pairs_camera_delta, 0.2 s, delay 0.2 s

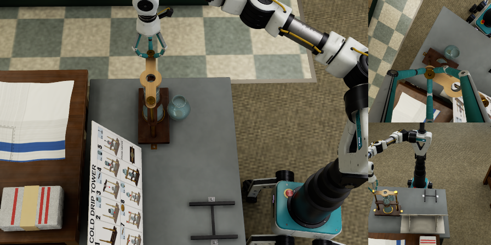R -119 -247 1567, -2 44 90, 4 90 -44, 22, tips 0 -17 198, 15 8 199, -15 9 198. Camera 1614, 3 -44 -90

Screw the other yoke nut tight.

position x=+0 y=+0 z=-2 rotation rx=-0.6 ry=+6.9 rz=+14.7 grip=-3 thumb thumb_x=+0 thumb_y=+25 thumb_z=-9 index index_x=-33 index_y=-18 index_z=-16 middle middle_x=+30 middle_y=-20 middle_z=-15
